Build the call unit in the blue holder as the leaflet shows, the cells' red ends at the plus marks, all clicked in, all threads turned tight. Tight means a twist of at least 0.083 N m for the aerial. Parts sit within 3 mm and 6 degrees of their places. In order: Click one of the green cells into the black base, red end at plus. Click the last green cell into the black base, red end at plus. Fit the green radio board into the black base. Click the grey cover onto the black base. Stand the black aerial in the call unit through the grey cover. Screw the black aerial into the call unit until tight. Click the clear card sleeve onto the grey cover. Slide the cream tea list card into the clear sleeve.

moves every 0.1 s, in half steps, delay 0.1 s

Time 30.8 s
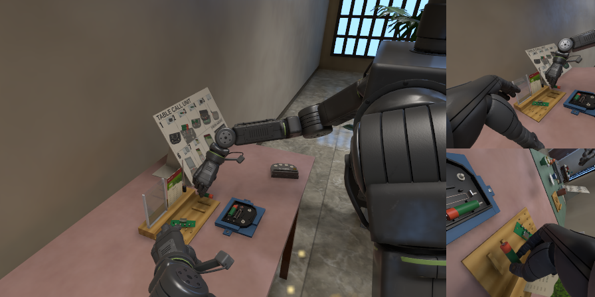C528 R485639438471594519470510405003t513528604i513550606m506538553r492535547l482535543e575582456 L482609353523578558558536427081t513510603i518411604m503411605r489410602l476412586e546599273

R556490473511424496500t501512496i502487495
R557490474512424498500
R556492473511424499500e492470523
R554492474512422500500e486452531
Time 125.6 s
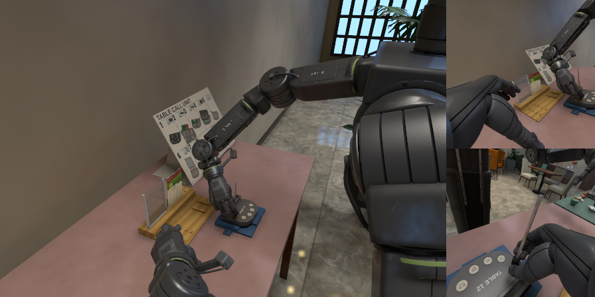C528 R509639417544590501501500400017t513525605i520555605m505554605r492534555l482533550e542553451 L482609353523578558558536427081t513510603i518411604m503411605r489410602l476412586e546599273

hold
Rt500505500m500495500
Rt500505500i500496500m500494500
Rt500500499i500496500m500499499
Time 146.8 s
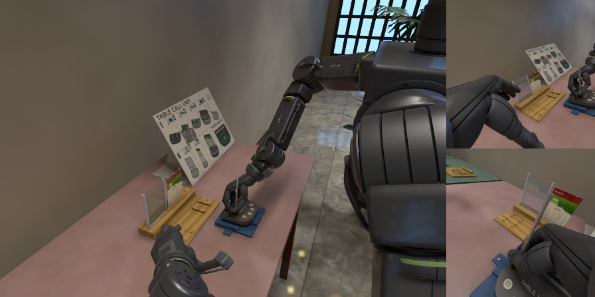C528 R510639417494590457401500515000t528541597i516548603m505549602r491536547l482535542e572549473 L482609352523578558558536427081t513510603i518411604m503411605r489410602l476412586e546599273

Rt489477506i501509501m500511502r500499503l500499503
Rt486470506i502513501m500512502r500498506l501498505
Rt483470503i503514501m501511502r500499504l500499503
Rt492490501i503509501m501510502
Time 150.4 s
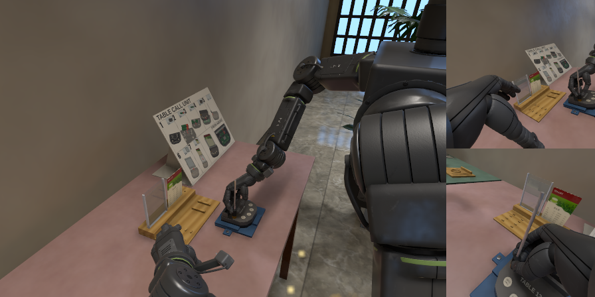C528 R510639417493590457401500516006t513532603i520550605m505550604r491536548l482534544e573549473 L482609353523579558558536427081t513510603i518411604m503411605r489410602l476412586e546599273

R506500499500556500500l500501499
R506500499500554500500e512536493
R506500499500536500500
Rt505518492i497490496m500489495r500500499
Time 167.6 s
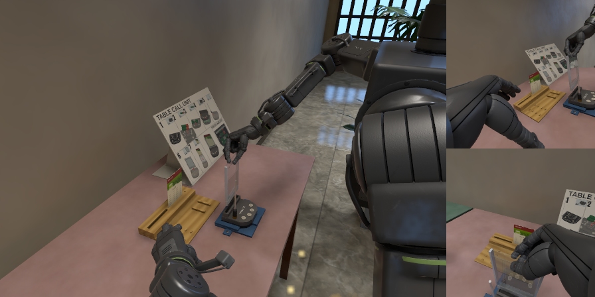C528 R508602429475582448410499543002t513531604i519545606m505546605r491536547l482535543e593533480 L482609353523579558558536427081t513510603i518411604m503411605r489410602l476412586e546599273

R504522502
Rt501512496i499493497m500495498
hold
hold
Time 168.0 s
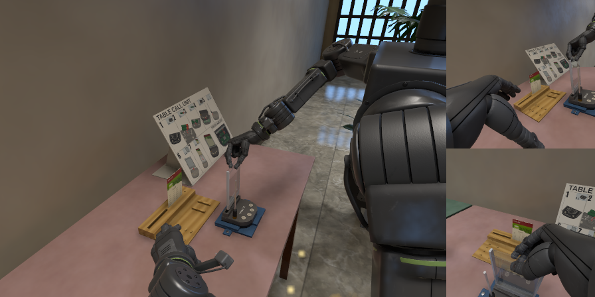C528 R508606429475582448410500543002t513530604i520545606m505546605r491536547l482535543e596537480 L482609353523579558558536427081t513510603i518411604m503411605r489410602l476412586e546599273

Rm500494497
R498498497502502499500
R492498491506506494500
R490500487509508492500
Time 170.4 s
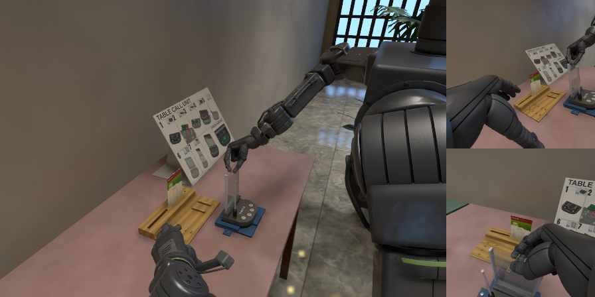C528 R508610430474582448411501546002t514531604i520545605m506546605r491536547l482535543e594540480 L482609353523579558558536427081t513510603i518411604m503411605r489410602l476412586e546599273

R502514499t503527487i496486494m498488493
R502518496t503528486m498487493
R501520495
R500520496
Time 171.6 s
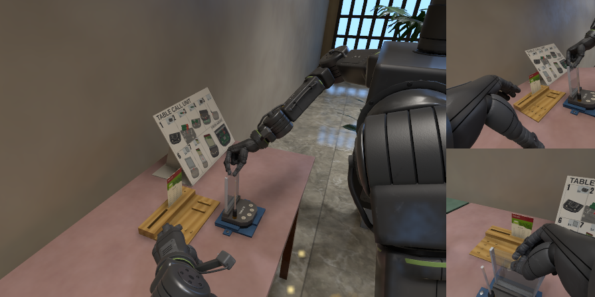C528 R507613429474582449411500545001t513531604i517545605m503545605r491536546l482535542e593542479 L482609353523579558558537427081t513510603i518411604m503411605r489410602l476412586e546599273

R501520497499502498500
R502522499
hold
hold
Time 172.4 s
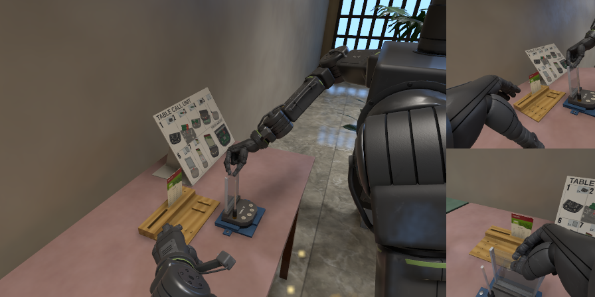C528 R507613429474582449411500546001t513531604i517545605m503545604r491536546l482535542e593543479 L482609352523579558558537427081t513510603i518411604m503411605r489410602l476412586e546599273

R499522494
R500522496
hold
hold
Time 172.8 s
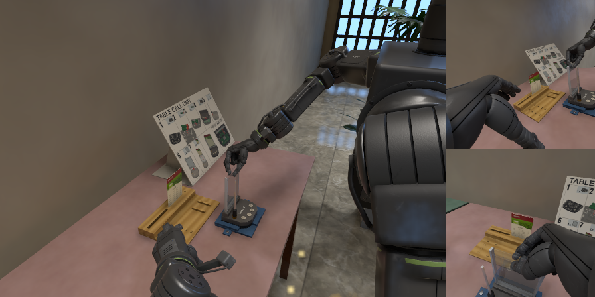C528 R507613429474582449411500546001t513531604i517545605m503545604r491537546l482535542e593543479 L482609353523579558558537427081t513510603i518411604m503411605r489410602l476412586e546599273

R501516497t502521491i499488495m501490495
R501508497t501508498i500496499m501496499
R502504499t500499500i500501500m499500500
R500502500t500499500i500501500m498501500
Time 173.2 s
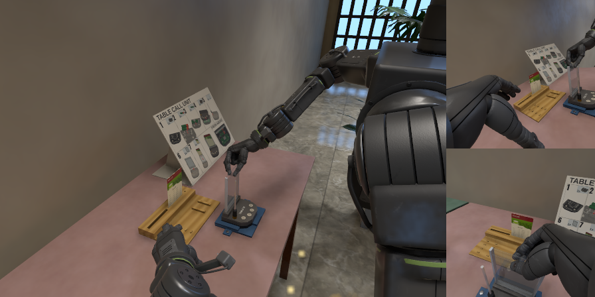C528 R507613429474582449411500546002t513530604i517545605m505545605r491536546l482535542e594543479 L482609353523579558558536427081t513510603i518411604m503411605r489410602l476412586e546599273

Rt500499500i500502500m499502500
R501500497t500499500i500503500m500503500e497492502
Rt500495500i500507500m500506500r500500501l500500501
Rt500494500i501507500m501506500r500499504l501498502
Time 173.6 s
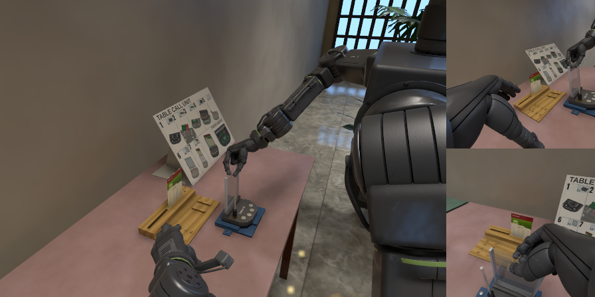C528 R507613429474582449411501546007t513528605i517548605m503548605r491536546l482535542e594542479 L482609353523579558558536427081t513510603i518411604m503411605r489410602l476412586e546599273

R502500499t500496500i502505500m501505500r500498507l500499504
Rt500499500i502503500l501498504
Rm501502500r500499505l500499505
Ri501501500r501499507
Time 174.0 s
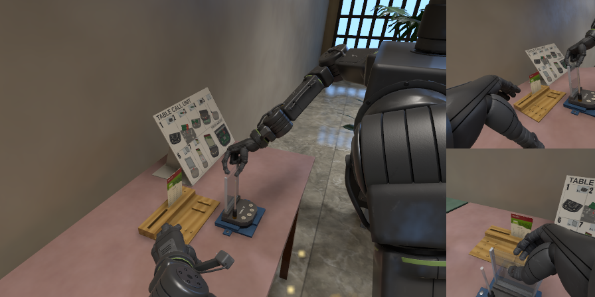C528 R507612429474582449411501546018t513523604i519554605m504554605r491534551l482533547e593541479 L482609353523579558558536427081t513510603i518411604m503411605r489410602l476412586e546599273

R499486498t500498500i501502500m501503500r500499507l500501502
R496456500t500498500r500500507l501500501
R475438509
R442438528500498500500r500501499
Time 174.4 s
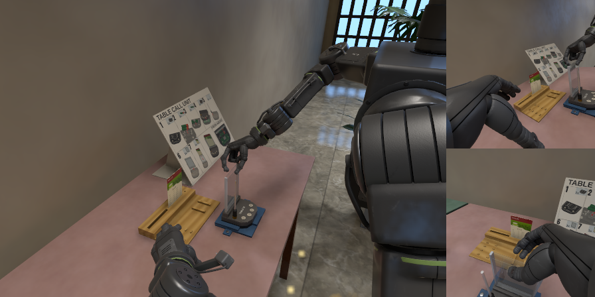C528 R507609430474582449411501546021t513522604i520556605m505556605r492533559l482533549e593540480 L482609353523579558558536427081t513510603i518411604m503411605r489410602l476412586e546599273

R412460543r500501497e434450494
R391482555501498502500e410456484
R380496559501498502500r500500498
R379506562501498502500
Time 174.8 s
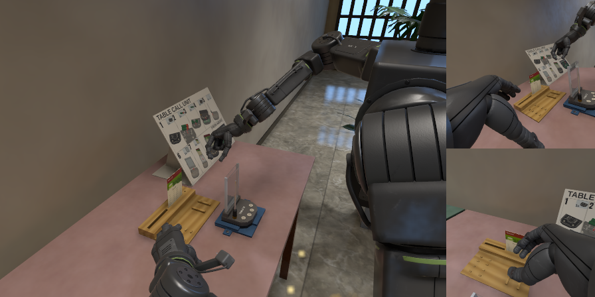C528 R493603437475582448411501545022t513522604i520556605m505557605r492534556l482532550e585532479 L482609353523579558558536427081t513510603i518411604m503411605r489410602l476412586e546599273

R380506559501498502500
R380510557501498502500
R394520540
R418534514
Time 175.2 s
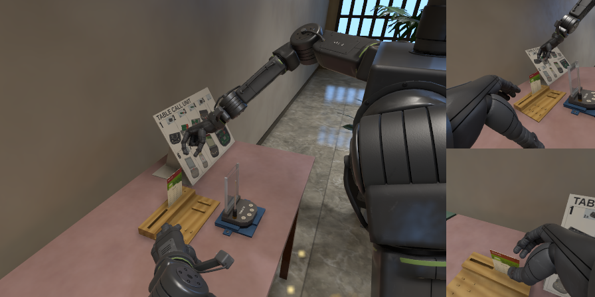C528 R472605446476581447410501543022t513522604i520556605m505557605r492534556l482532550e566526473 L482609353523579558558536427081t513510603i518411604m503411605r489410602l476412586e546599273

R450540494
R478530490501500502500
R494516494
hold
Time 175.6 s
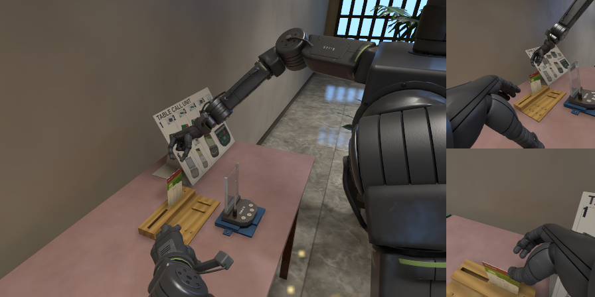C528 R463610447476582448410501543022t513522604i520556605m505557605r492534556l482532550e555529466 L482609353523579558558536427081t513510603i518411604m503411605r489410602l476412586e546599273

hold
hold
R502524478503500505500
R503544464506500510500
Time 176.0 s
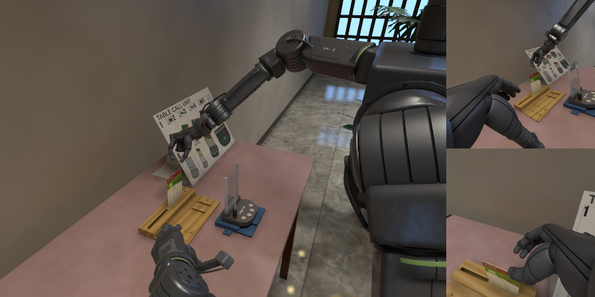C528 R463610447475582448410500543022t513522604i520556605m505557605r492534556l482532550e555530466 L482609353523578558558536427081t513510603i518411604m503411605r489410602l476412586e546599273

R501554461506502510500
R498546471
R494534481
R494524485
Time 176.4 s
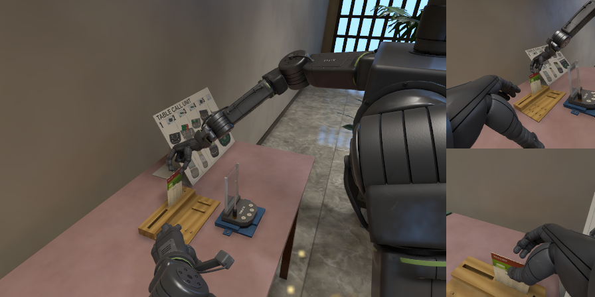C528 R463618441471582450410495543022t513522604i520556605m505557605r492534556l482532550e558544468 L482609353523579558558536427081t513510603i518411604m503411605r489410602l476412586e546599273

hold
hold
R503500498
hold
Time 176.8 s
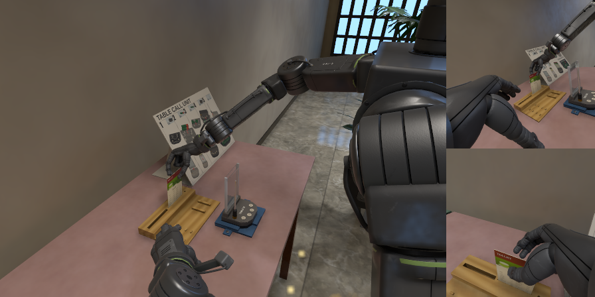C528 R462621439471582450410494544022t513522604i520556605m505557605r492534556l482532550e558548466 L482609353523578558558536427081t513510603i518411604m503411605r489410602l476412586e546599273

hold
hold
Rt500505500i500495500m500496500
hold
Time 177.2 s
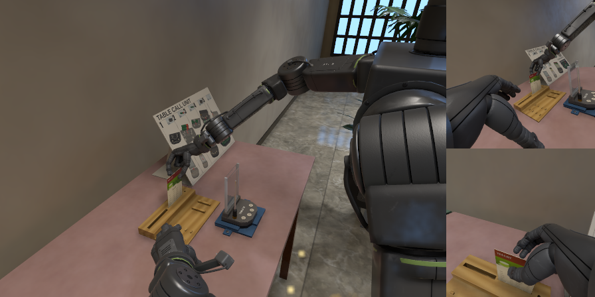C528 R462621439471582450410494544022t513522604i520556605m505557605r492534556l482532550e558548466 L482609353523578558558536427081t513510603i518411604m503411605r489410602l476412586e546599273

Rt500505500i500495500m500496500
Rt500505500i500495500m500496500
Rt500504500i500495500m500496500
Rt500504500i500495500m500496500
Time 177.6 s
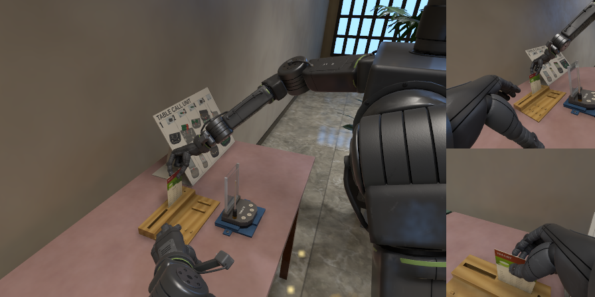C528 R462621439471582450410494544010t513528605i520550605m505552605r492534556l482532550e558548466 L482609353523578558558536427081t513510603i518411604m503411605r489410602l476412586e546599273

Rt500504500i500495500m500495500
Rt500505500i500495500m500496500
Rt500505500i500497500m500495500
Rt500505500i499500499m500495500
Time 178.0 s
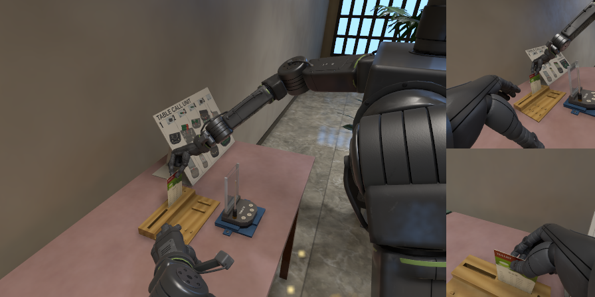C528 R462621439471582450410494544001t513533605i521545606m505546605r492534556l482532550e558548466 L482609353523578558558536427081t513510603i518411604m503411605r489410602l476412586e546599273

Rt500502499i499497499m500499500
Rt500506497i498494498m500498498r500500499l500501500
Rt501510496i498492498m499496497r500500497l500500498
Rt501511496i498492497m499495497
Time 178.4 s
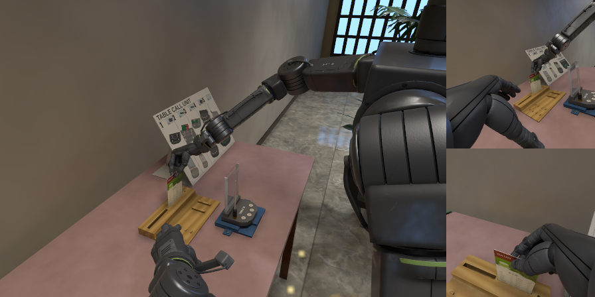C528 R462621439471582450410494544000t513535604i520545606m506545605r492534555l482533549e558548466 L482609353523578558558536427081t513510603i518411604m503411605r489410602l476412586e546599273

Ri498492497l501500498
Rr500500498l501500498
R502496499r500500498
R503482498r500500498l500500498
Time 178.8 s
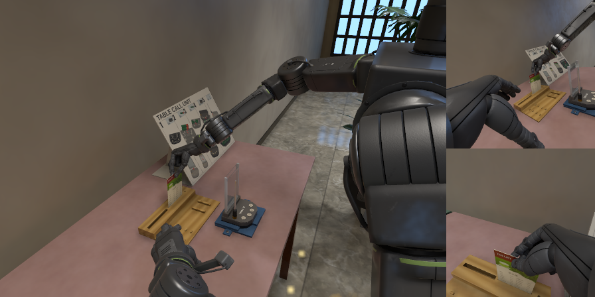C528 R462621439471582450410494544000t513535604i520544606m505545605r492534552l483533547e558548466 L482609353523578558558536427081t513510603i518411604m503411605r489410602l476412586e546599273

R505462497
R511434496r500500498l500500498
R519412494e510418517
R534398487499498498500e522404522
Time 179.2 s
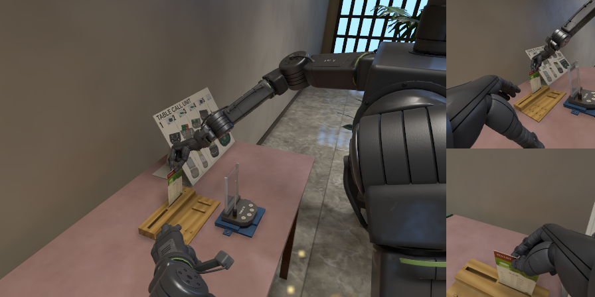C528 R463614439471582450410494544000t512535604i520544606m505545605r492534550l482533545e559545468 L482609353523578558558536427081t513510603i518411604m503411605r489410602l476412586e546599273

R549390481r500501498l500501499
R562388476498498497500
R570386474
R575388471498500497500
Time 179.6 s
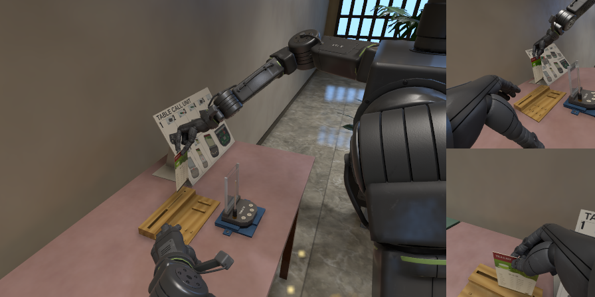C528 R470596436471582450410495543000t512535604i520544606m505545605r492534548l482534544e565530472 L482609353523578558558536427081t513510603i518411604m503411605r489410602l476412586e547598273

R577390470498500497500i499494498r499501499l500501499
R583396469498498497500
R591406469498498497500e583452512
R604426468498498497500e597480516
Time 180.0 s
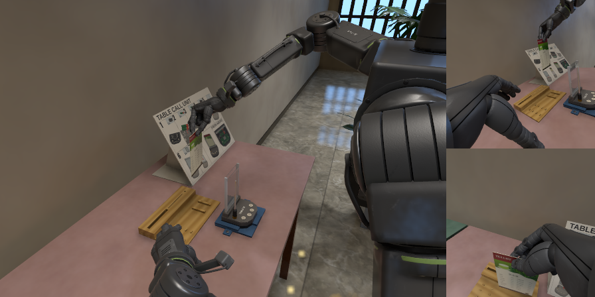C528 R483579432472582450410497544000t512535604i520544606m505545605r491535548l482534543e576517475 L482609353523578558558536427081t513510603i518411604m503411605r489410602l476412586e547598273

R615448467498498497500e601500516
R618478472498498497500
R611502480
R588526496500498496500e582548511
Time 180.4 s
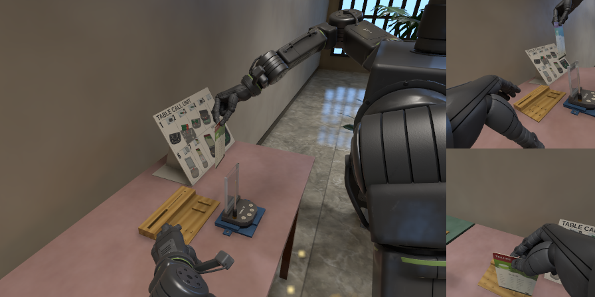C528 R501571427474582449410498544000t512535604i521543606m505545605r491535547l482535543e593515478 L482609353523578558558536427081t513510603i518411604m503411605r489410602l476412586e546599273

R561536506
R533530509
R516518504
hold
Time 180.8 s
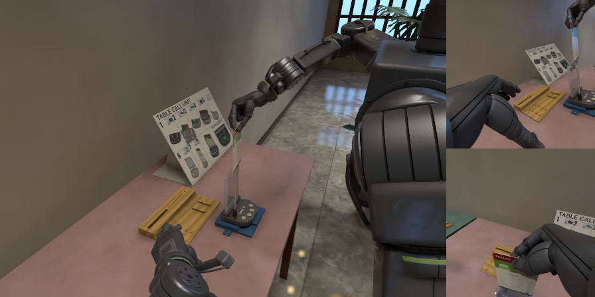C528 R511576428475582449410500543000t512535604i521543606m505545605r491535547l482535543e604522479 L482609353523579558558536427081t513510603i518411604m503411605r489410602l476412586e546599273

hold
hold
hold
R497502502498506501500
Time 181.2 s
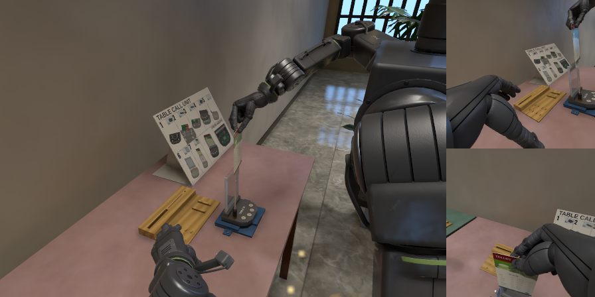C528 R511576428475582449410500543000t512535604i521543606m505545605r491535547l482535543e605523479 L482609353523579558558536427081t513510603i518411604m503411605r489410602l476412586e546599273

R492504502497512502500
R490506503497518502500
R490506503497520502500
R494504501497514502500
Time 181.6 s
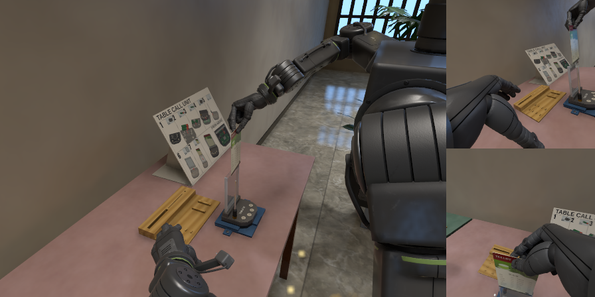C528 R510577428471581449413500549000t512535604i521543606m505545605r491535547l482535543e604524480 L482609353523579558558536427081t513510603i518411604m503411605r489410602l476412586e546599273

R497500499
hold
hold
hold
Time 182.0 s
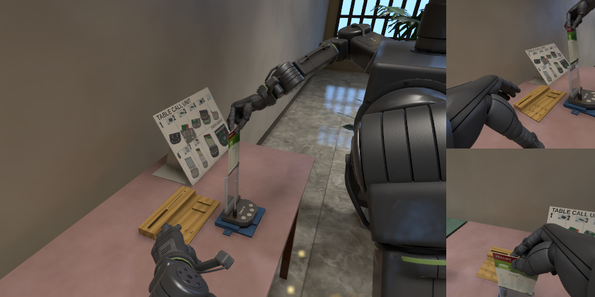C528 R509577429469580449415500553000t512535604i521543606m505545605r491535547l482535543e603525480 L482609353523579558558536427081t513510603i518411604m503411605r489410602l476412586e546599273

R502500499
R502504499
R502508499
R500512500
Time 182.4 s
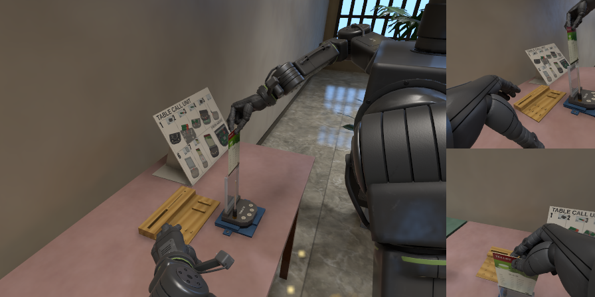C528 R509578429469580449415500553000t512535604i521543606m505545605r491535547l482535543e603525480 L482609353523579558558536427081t513510603i518411604m503411605r489410602l476412586e546599273

R497510502
R495506503
R493502504
R495502503
